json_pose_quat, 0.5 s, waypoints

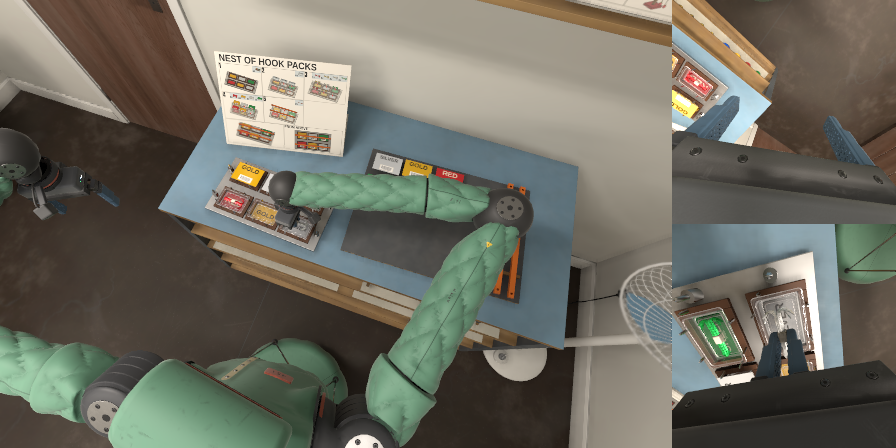R 579 26 61, -1 -1 -100, -98 21 0, 10. L 445 470 291, 0 0 -100, -34 94 0, 110. Base. Camera 214 -148 1000, 37 5 -93, 17 -99 2
{"right": {"position": [0.579, 0.026, 0.061], "rotation": [0.004, 0.627, -0.779, 0.001], "gripper": 0.010}, "left": {"position": [0.445, 0.470, 0.291], "rotation": [0.001, -0.171, 0.985, -0.001], "gripper": 0.110}, "base": [0.000, 0.000, 0.000]}

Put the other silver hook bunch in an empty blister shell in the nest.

{"right": {"position": [0.578, 0.026, 0.030], "rotation": [-0.001, 0.624, -0.782, 0.002], "gripper": 0.009}}
